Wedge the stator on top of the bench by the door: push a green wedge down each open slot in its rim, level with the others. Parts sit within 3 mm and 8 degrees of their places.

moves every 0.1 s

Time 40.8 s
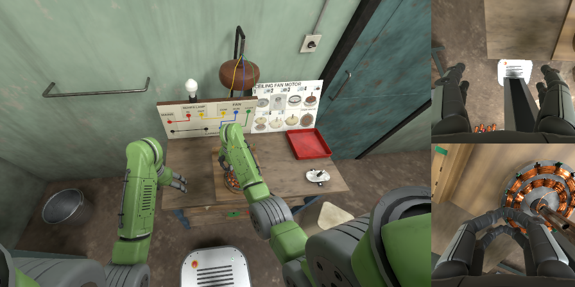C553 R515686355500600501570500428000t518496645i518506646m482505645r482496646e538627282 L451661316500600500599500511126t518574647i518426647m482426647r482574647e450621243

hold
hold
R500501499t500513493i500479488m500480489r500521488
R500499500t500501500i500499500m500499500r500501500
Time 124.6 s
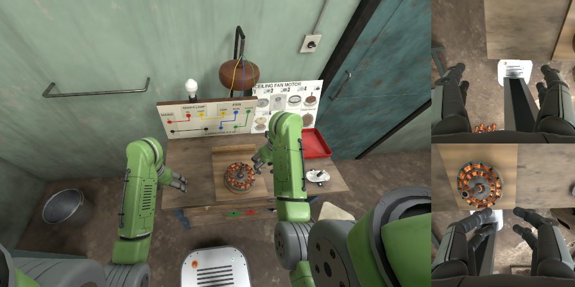C553 R551656337499600499600501509036t519474647i518525646m482526647r482474646e548614263 L451661316500600500599500511126t518574647i518426647m482426647r482574647e450621243

hold
hold
hold
hold
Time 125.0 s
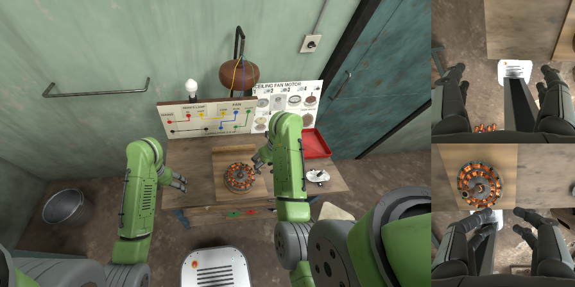C553 R551656337499600499600501509036t519474647i518525646m482526647r482474646e548614263 L451661316500600500599500511126t518574647i518426647m482426647r482574647e450621243

done
